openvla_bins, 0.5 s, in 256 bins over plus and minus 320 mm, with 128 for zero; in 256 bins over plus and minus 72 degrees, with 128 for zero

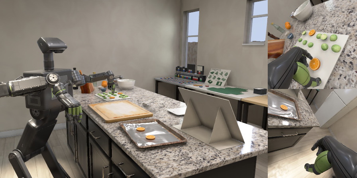R -303 154 1168, 0 98 18, 92 7 -39, 30, tips 15 15 125, 15 78 125, 7 44 74, -9 41 66, -21 39 60. L -207 41 2334, 1 99 16, -2 16 -99, 44, tips 15 -6 124, 15 -87 126, 6 -44 74, -10 -40 66, -21 -39 60. Base. Camera 534, 0 -98 -18

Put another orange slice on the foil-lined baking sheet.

128 128 128 128 128 128 80 128 128 128 128 128 128 128 128 128 128 128 128 128 128 128 123 130 142 128 125 128 116 128 128 128 128 128 128 128 128 128 128 128 128 128 128 128 128 128 128
